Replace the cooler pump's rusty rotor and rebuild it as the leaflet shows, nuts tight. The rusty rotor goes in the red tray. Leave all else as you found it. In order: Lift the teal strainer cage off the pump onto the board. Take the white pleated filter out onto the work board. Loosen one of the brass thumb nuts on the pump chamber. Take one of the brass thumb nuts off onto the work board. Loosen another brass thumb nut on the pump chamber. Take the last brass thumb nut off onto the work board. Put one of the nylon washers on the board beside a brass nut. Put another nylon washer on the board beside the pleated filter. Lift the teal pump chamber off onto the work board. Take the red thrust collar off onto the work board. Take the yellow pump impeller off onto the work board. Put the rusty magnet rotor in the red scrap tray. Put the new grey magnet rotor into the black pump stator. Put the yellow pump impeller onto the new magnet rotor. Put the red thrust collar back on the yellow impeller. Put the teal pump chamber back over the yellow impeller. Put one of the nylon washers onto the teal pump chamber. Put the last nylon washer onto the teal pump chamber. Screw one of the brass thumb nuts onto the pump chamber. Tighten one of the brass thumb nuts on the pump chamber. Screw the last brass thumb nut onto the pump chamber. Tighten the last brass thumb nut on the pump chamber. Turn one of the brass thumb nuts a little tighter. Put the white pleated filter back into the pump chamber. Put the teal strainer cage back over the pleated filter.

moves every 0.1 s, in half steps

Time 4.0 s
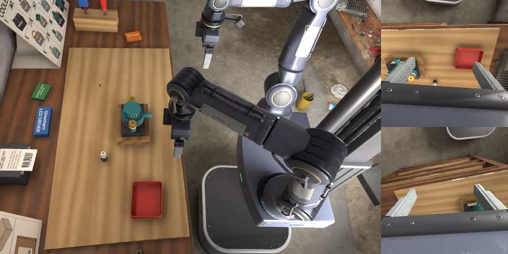C557 R533685440500600500501500400110e611625451 L512690358500600500501500400110e578626316

R502498499 L502498499
R502494499 L502494499
R502480499e500482500 L502482499e500482500
R503464500e500464500 L503464500e500464500
R503452500e500456500 L504452499e500456500
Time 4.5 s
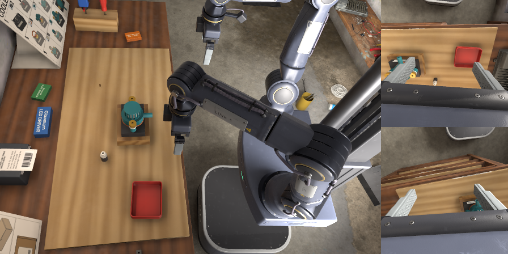C557 R533680440500600500501500400110e611621451 L512685358500600500501500400110e578622316

R503450497e500458500 L503450497e500458500
R503452497e498458501 L502452499e500458500
R502454499e498458501 L502454499e498458501
R502462499e500460500 L502462499e498460501
R502474499e500462500 L502474499e497462500
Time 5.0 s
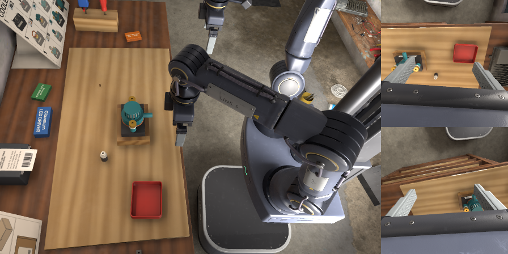C557 R533668440500600500501500400110e611610451 L512673358500600500501500400110e578611316

hold
hold
hold
hold
hold
B503501503
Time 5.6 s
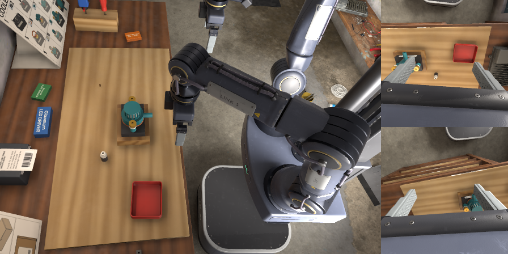C557 R533667440500600500501500400110e611607451 L512673358500600500501500400110e578608316

B513505513
B526511526
B533514534
B532514533
B522509522
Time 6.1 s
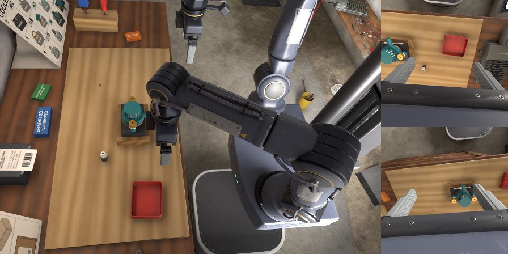C557 R514668425500600500511500401110e591607444 L500673342500600500511500401110e570608306

hold
hold
hold
hold
hold
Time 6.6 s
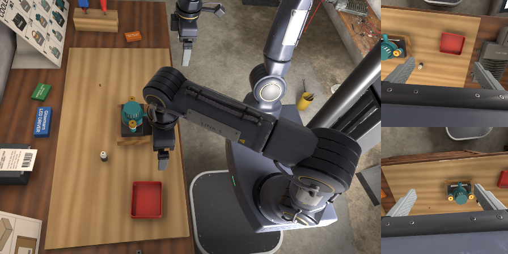C557 R513667423500600500512500401110e588607443 L500672340500600500512500401110e569608304

hold
hold
R485504489 L527504479
R464512476 L547510460
R445520463 L554510449
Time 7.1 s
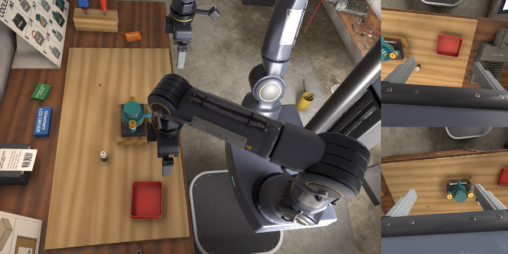C557 R509668422500600500512500401110e583607443 L503673337500600500512500401110e574607301

R432528458 L555510450
R428536456 L555510453
R427542454 L556510452
R432546458 L556510452
R434554459 L556510452
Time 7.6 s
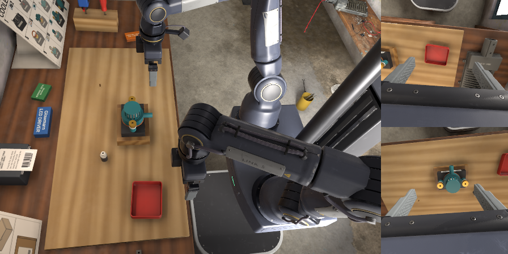C557 R488679409501600500512500401110e559611441 L519677322500600500512500401110e590606291

R442560463 L555510453
R449568468 L553510455
R457574474 L556510455
R468578480 L556510455
R482570489 L555510453
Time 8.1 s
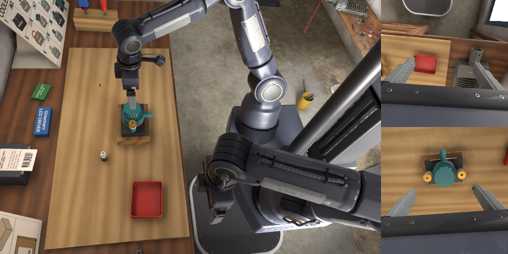C557 R474699401501600500512500401110e541619436 L534680309500600500512500401110e607608284

R493558495 L550508457
R497532500 L533504474
hold
hold
hold
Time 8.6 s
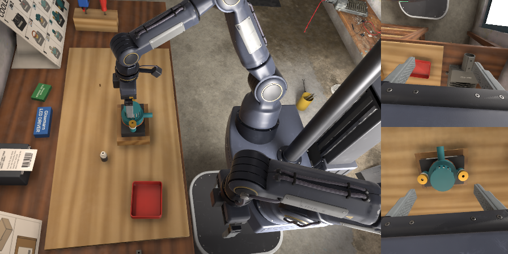C557 R473707400500600500512500401110e537622436 L540682303500600500512500401110e615610282

hold
hold
R504498499 L503498500
R506496500
L503498500
R503498500
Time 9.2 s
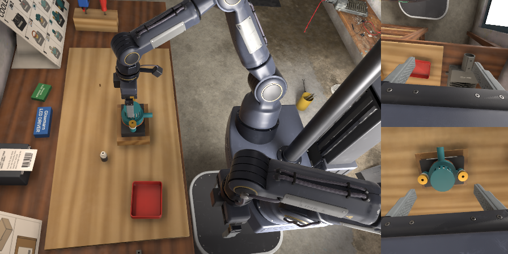C557 R473707400500600500512500401110e538621436 L541681303500600500512500401110e615610282

hold
hold
R504520505500500500467
R506540508500500500463
R507550505
R505548503
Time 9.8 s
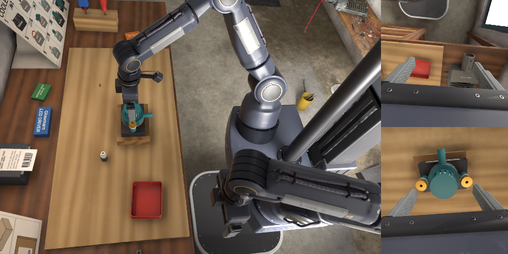C557 R474714401500600500512500401106e536623436 L540681303500600500512500401110e615610282

R504540502
R501528502
R501514502
hold
R503498500
hold
R503498500500500500460
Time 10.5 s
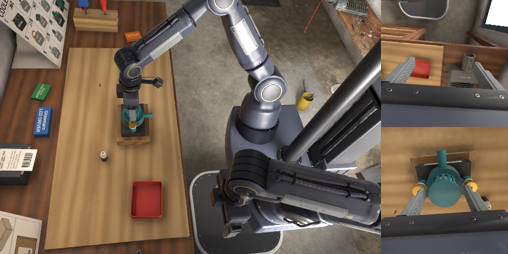C557 R474721401500600500512500401073e534624436 L540681303500600500512500401110e615610282

R502498499500500500460
R502498499500500500460
Re498504507
R501498502501500502460
R503500500500500500490
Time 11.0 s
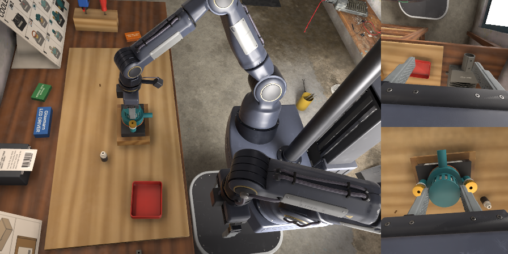C557 R474721401500600500512500401056e533625436 L540681303500600500512500401110e615610282

R503498500500500500490
R503496500500500500490
R500490500
R500484500
R503486500
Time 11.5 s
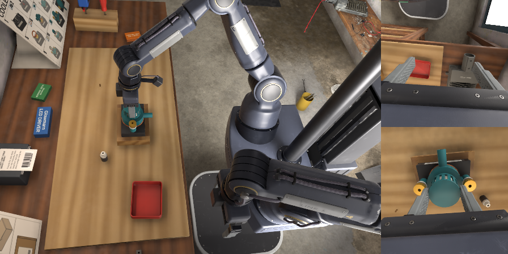C557 R474719401500600500512500401056e534625437 L541681303500600500512500401110e615610282

R503490500
hold
hold
hold
R503472500
R508448503
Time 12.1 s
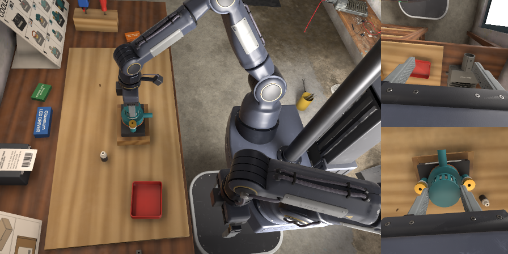C557 R474716401500600500512500401056e535623437 L540681303500600500512500401110e615610282

R534440515
R561452532
R580484542
R584524544500500500500
R578558539
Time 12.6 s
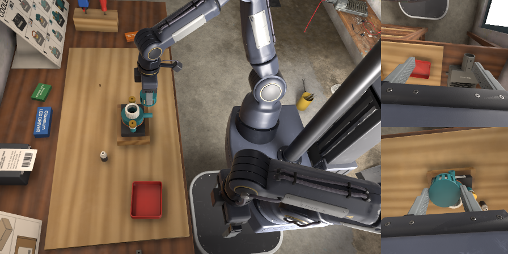C557 R490709409500600500512500401056e552615442 L541681303500600500512500401110e615610282

R563580531
R540592519
R524598513
R514592507
R506576500
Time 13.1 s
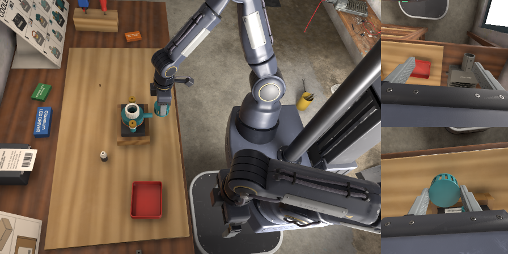C557 R500734414500600500512500401056e546619443 L540681303500600500512500401110e615610282

R503556500
R503536500500500500517
R501516502
Re497506505
hold
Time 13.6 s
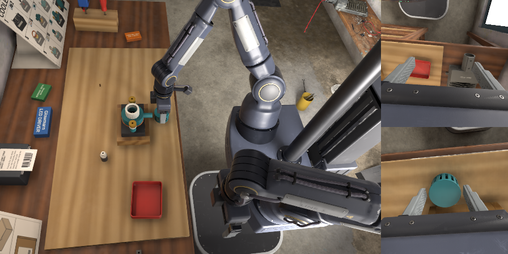C557 R500744415500600500512500401073e539623443 L541681303500600500512500401110e615610282

R502498499
L503498500
hold
hold
R501478502
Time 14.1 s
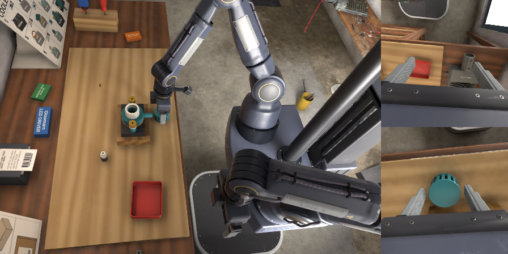C557 R500743414501600500512500401073e539623443 L541681303500600500512500401110e615610282

R500454500501500502497
R497430497
R488418492
R470420483499500498493
R452428475499500498492
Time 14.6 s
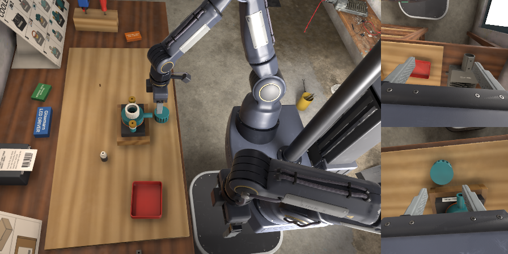C557 R495723412500600500512500401062e549617443 L541681303500600500512500401110e615610282

R439442468
R429452463
R425464461
R426476463
R452508475
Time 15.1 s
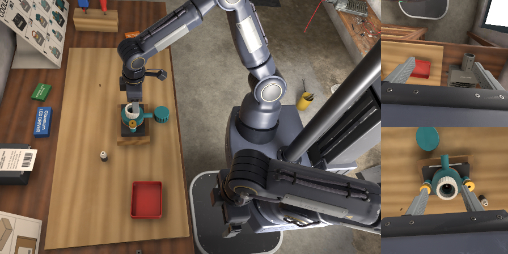C557 R476714402501600500512500401062e539621437 L540681303500600500512500401110e615610282

R480532488
R496536498e479518503
R501528502
R501516502
hold
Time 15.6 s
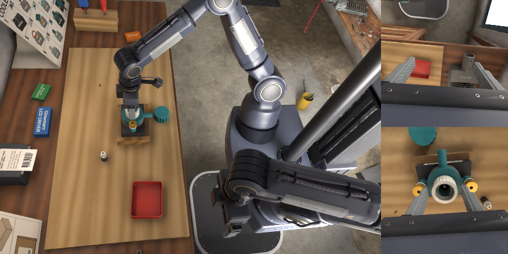C557 R474721401500600500512500401062e533625437 L541681303500600500512500401110e615610282

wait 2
R502500499500500500497
hold
R503498500
R501498502500500500497
hold
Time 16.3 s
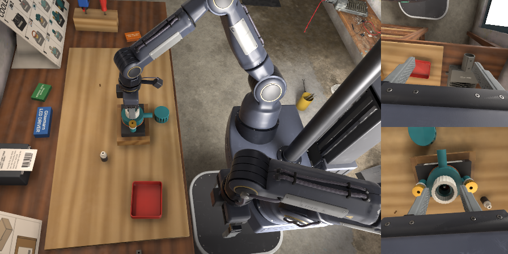C557 R474721401500600500512500401056e533625436 L541681303500600500512500401110e615610282

R503498500500500500497
R503498500
R503498500500500503497
hold
R501498502500500500497
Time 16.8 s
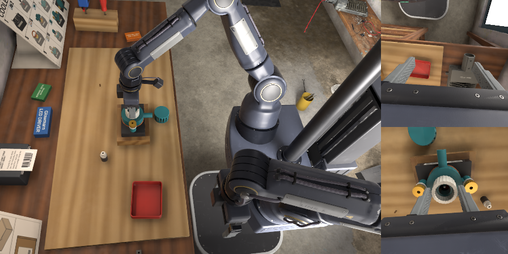C557 R474721401499600500512500401050e534625437 L541681303500600500512500401110e615610282

hold
R502500499500500500497
hold
R503498500500500500497
R501486502
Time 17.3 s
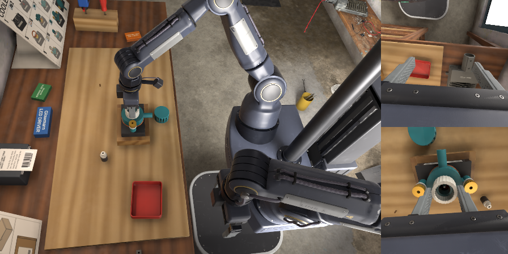C557 R474721401500600500512500401047e534625436 L541681303500600500512500401110e615610282

R501464502
R502462499
R503480500
R503496500
hold
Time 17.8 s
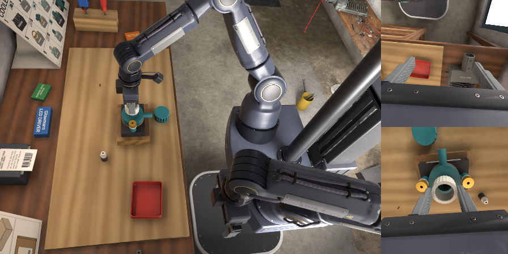C557 R474715401500600500512500401047e536623437 L541681303500600500512500401110e615610282

hold
hold
R522492495
R546490487
R570498480
R587514476
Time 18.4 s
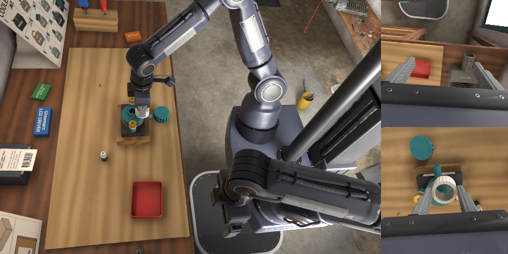C557 R486715398500600500512500401047e541619437 L541681303500600500512500401110e615610282

R587534476
R576554478
R557574483
R538584489
R520580496
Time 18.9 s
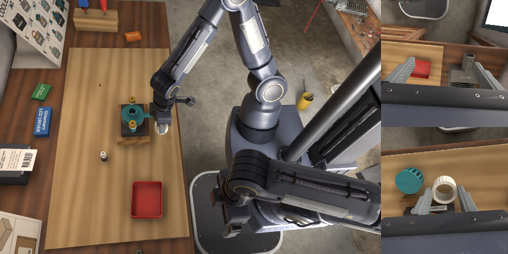C557 R501733393500600500512500401047e540619434 L541681303500600500512500401110e615610282

R507566499
R503550500
R501534502500500500515e475520498
R501516502
hold
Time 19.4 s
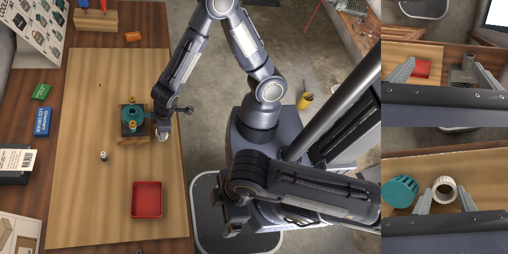C557 R502744393500600500512500401047e533624432 L541681303500600500512500401110e615610282

hold
hold
hold
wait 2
R500472500500518500497
R500446500500542500500
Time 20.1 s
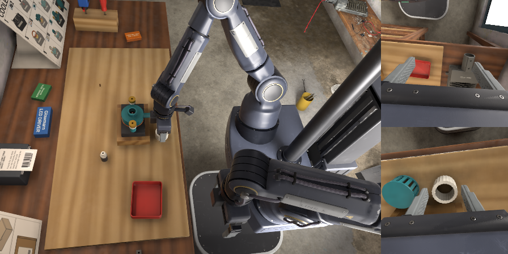C557 R501742393500600500506500400062e534623432 L540681303500600500512500401110e615610282

R499432498500572500500
R493428498500600500486
R486426496500612500500
R478428495500616500492
R469434495500612500500
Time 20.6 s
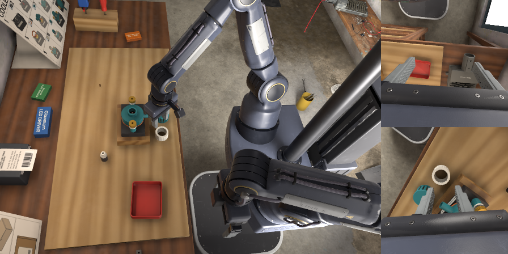C557 R499724393500600500433500426039e546614429 L541681303500600500512500401110e615610282

R459440493500614500496
R448452492500616500500e492500475
R441470490500612500500e477508470
R436494489500614500500e464516457
R437516488501614502500e457522450
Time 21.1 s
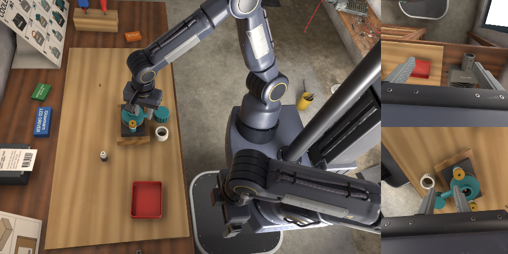C557 R483712390501600500406501535033e543614421 L541681303500600500512500401110e615610282

R453540491501610502500
R474554494500596500500e472520442
R490550498500560500500e482514445
R498534501500518503500e493508464
R501518502
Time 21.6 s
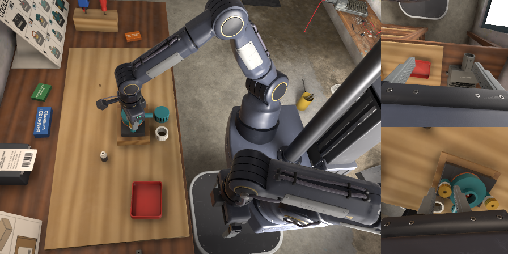C557 R476724388501600500450500587033e536619407 L541681303500600500512500401110e615610282

hold
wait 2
R501500502500500500466
hold
hold
R503498500
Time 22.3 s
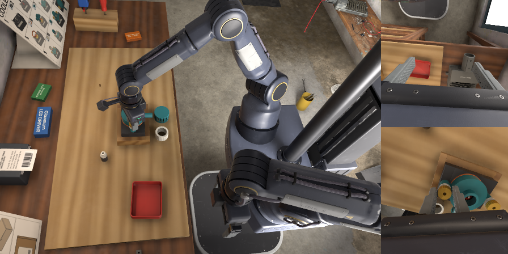C557 R475725388500600500450500586023e536620407 L541681303500600500512500401110e615610282

hold
hold
R503498500500474500500e502500493
R503498500500428500500
R503498500500396500500
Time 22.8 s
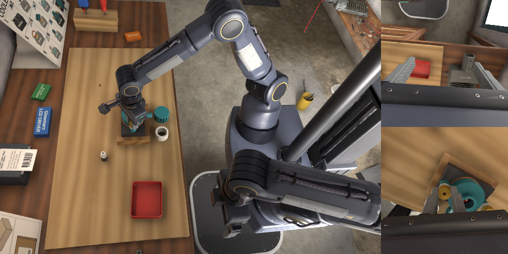C557 R476725388500600500437500578022e536620407 L541681303500600500512500401110e615610282

R503498500500388500500
R501498502500384500500
R501498502500384500500
R501498502500386500500
R501498502500388500500
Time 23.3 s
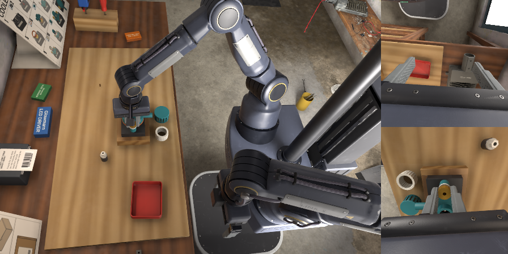C557 R476725388500600500404500471022e534621416 L541681303500600500512500401110e615610282

R501498502500388500500
R501498502500386500500
R501498502500386500500
R501498502500388500500
R501498502500384500500
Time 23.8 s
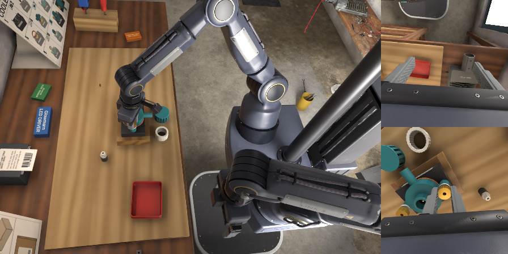C557 R476725388500600500480500402022e532624424 L541681303500600500512500401110e615610282

R500498500500386500500e486518533
R500498500500388500500
R500498500500386500500
R501498502500388500500
R503498500500386500500
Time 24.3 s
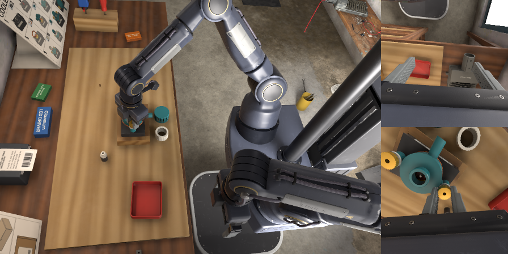C557 R476725388500600500578500437022e529628432 L541681303500600500512500401110e615610282

R503498500500388500500
R503498500500386500500
R503498500500388500500
R503498500500386500500
R503498500500388500500e487526524
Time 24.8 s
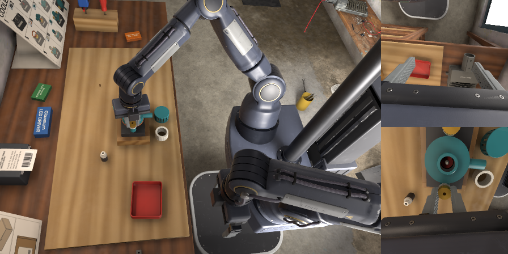C557 R476725388500600500592500539022e527632438 L541681303500600500512500401110e615610282

R503498500500386500500
R503498500500386500500
R503498500500388500500
R503498500500388500500
R503498500500384500500e487534524
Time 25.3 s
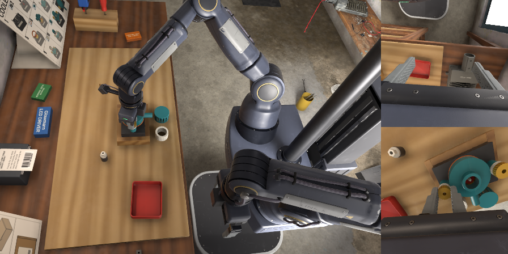C557 R476725388500600500509500600022e524639444 L541681303500600500512500401110e615610282

R503498500500384500500
R503498500500386500500
R503498500500412500512e492524515
R501498502500458500500
R501498502500490500500
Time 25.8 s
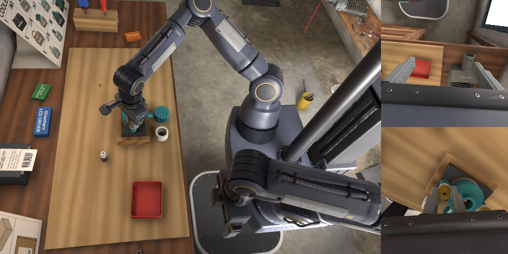C557 R476725388500600500432500574022e521646449 L541681303500600500512500401110e615610282

hold
R503500500
hold
R503500500500526500500
R503498500500574500500
R502498499500604500500
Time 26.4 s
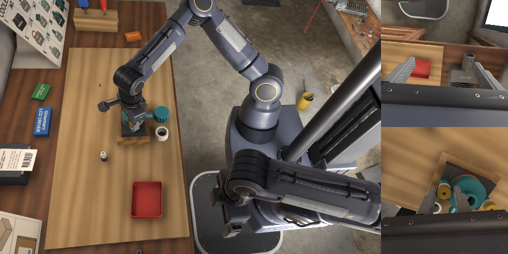C557 R476725388500600500453500588034e522644447 L541681303500600500512500401110e615610282

R502498499500612500500
R501498502500616500500e508478485
R501498502501614502500
R502498499501614502500
R503498500500614500500
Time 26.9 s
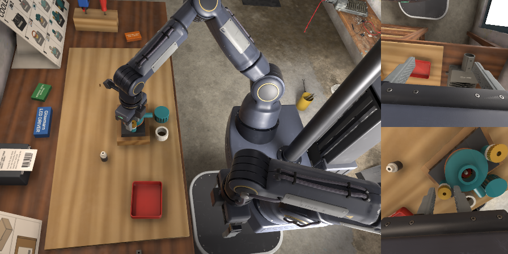C557 R476725388500600500556500583034e525637442 L541681303500600500512500401110e615610282

R503498500500614500500e507482484
R501498502500614500500
R501498502500616500500
R502498499500616500500
R502498499500616500500
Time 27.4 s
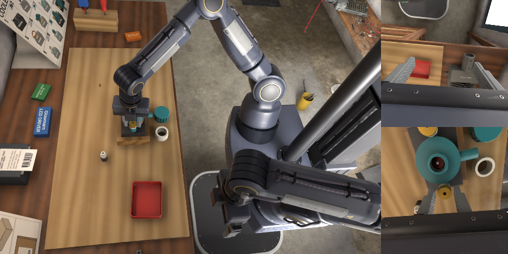C557 R476725388500600500600500499034e527631436 L541681303500600500512500401110e615610282

R501498502500616500500
R501498502500612500500
R503498500500614500500e507488478
R503498500500616500500
R503498500500612500500
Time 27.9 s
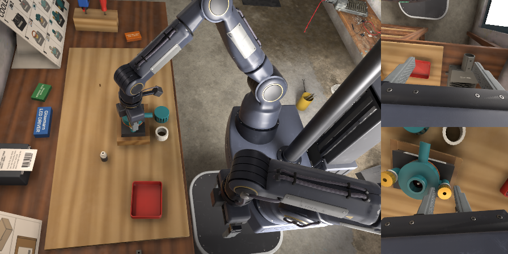C557 R476725388500600500535500406034e530627430 L541681303500600500512500401110e615611282

R502498499500616500500
R503500500500614500500
R501498502500616500500
R501498502500614500500e506490476
R501498502500614500500
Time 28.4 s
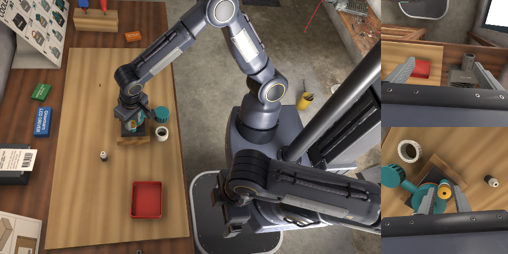C557 R476724388500600500432500427034e532623422 L541681303500600500512500401110e615610282

R503500500500614500500
R502500499500614500500
R503498500500616500500
R501498502500612500500
R501498502500614500500e507496471
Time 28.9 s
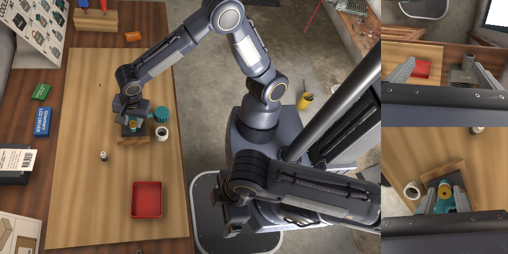C557 R476724388500600500404500527034e535620413 L541681303500600500512500401110e615610282

R501498502500614500500
R503500500502612499500e511496451
R503500500502590499500e512496443
R502498499501542502500
hold
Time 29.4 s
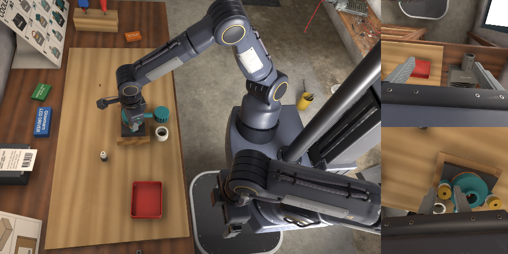C557 R476724388500600500456500590034e537619402 L541681303500600500512500401110e615610282

R503498503500500500500
hold
R501500502500500500466
hold
hold
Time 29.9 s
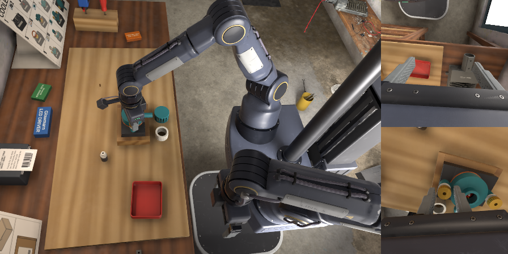C557 R476725388500600500456500590034e537619402 L541681303500600500512500401110e615610282

hold
hold
hold
R501498502500474500500e502502493
R503498500500428500500
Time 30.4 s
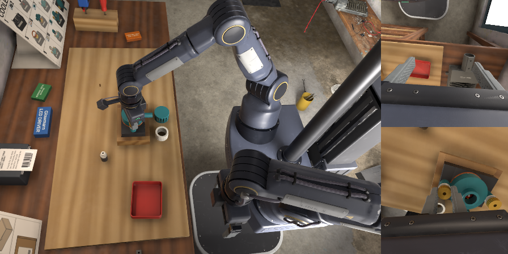C557 R476725388500600500449500586023e537619402 L541681303500600500512500401110e615610282

R503498500500396500500
R501498502500386500500
R501498502500384500500
R501498502500386500500
R501498502499386498500
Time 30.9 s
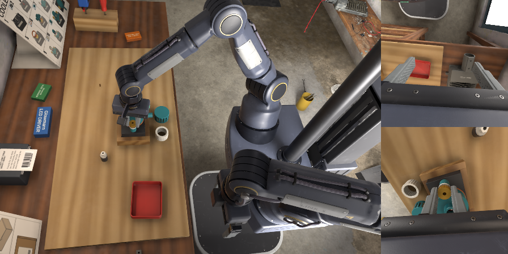C557 R476725388500600501400500510023e535620411 L541681303500600500512500401110e615610282

R501498502499386498500
R501498502499384498500
R501498502500386500500
R501498502500386500500
R501498502500384500500
